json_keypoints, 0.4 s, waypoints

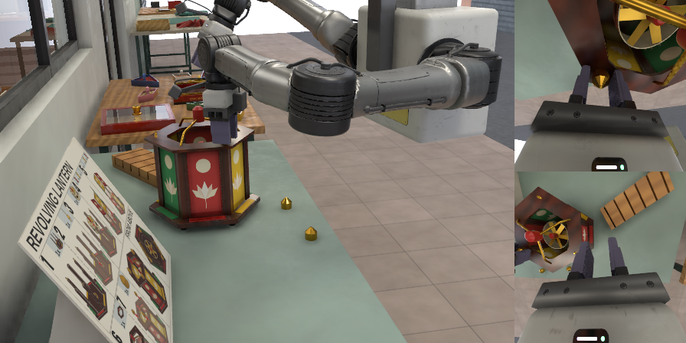R 466 -240 321, 52 -1 -85, -1 -100 0, 27. L 482 23 206, 0 0 -100, -58 -82 1, 33. Base. Camera 768 1149 548, -28 -90 -35, -95 31 -3
{"right": {"points": [404.0, -238.8, 423.1, 466.6, -216.2, 320.5, 466.1, -263.1, 320.6]}, "left": {"points": [482.3, 23.5, 326.4, 466.6, 1.5, 206.5, 497.1, 44.5, 206.2]}, "base": [0.0, 0.0, 0.000]}

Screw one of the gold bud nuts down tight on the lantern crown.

{"right": {"points": [404.0, -239.0, 423.1, 466.6, -216.4, 320.5, 466.1, -263.3, 320.6]}, "left": {"points": [481.6, 22.6, 326.7, 490.2, -2.5, 206.7, 473.3, 47.5, 206.7]}}
